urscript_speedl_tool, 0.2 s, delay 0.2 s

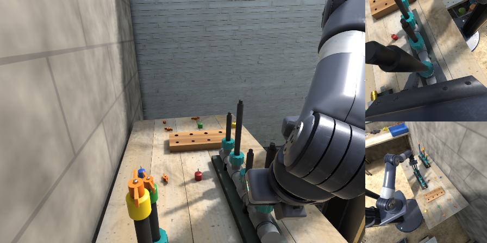R 149 305 306, 1 83 56, 100 0 -1, 36. Base. Camera 401, -1 39 92, 100 4 0

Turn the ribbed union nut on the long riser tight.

speedl(in_tool([0.002, -0.003, 0.002, -0.89, 0.00, 1.32]), a=5)
rq_move(194)
set_base([0.000, 0.000, 0.00])
